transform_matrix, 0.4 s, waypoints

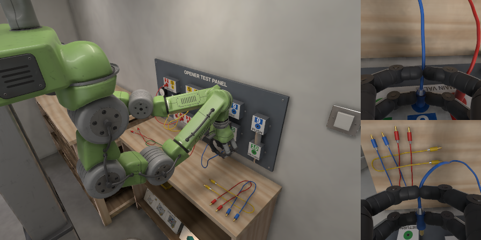R 514 -227 217, 12 0 -99, 4 100 0, 0, tips 19 -7 130, 18 5 130, -18 10 129, -18 -12 130. L 653 -87 176, 26 12 -96, -2 99 12, 0, tips 18 9 128, 18 -6 129, -18 -12 129, -18 12 129. Base. Camera -51 -666 805, 54 67 -51, 76 -65 -6
right matrix: -0.993 0.035 0.117 0.514 0.035 0.999 -0.001 -0.227 -0.117 0.003 -0.993 0.217; gripper: 0.000; thumb: 0.019 -0.007 0.130; index: 0.018 0.005 0.130; middle: -0.018 0.010 0.129; ring: -0.018 -0.012 0.130
left matrix: -0.964 -0.020 0.264 0.653 0.013 0.993 0.121 -0.087 -0.264 0.120 -0.957 0.176; gripper: 0.000; thumb: 0.018 0.009 0.128; index: 0.018 -0.006 0.129; middle: -0.018 -0.012 0.129; ring: -0.018 0.012 0.129
base: 0.000 0.000 0.000

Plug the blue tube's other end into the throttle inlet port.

right matrix: -0.992 0.044 0.118 0.513 0.044 0.999 -0.002 -0.228 -0.118 0.003 -0.993 0.217; thumb: 0.019 0.002 0.124; index: 0.018 -0.010 0.120; middle: -0.018 -0.003 0.121; ring: -0.018 0.002 0.121
left matrix: -0.965 -0.018 0.262 0.614 0.014 0.992 0.122 -0.090 -0.263 0.121 -0.957 0.211; gripper: 0.023; thumb: 0.018 0.019 0.131; index: 0.018 -0.019 0.130; middle: -0.018 -0.018 0.130; ring: -0.018 0.018 0.130
base: -0.001 0.000 0.000
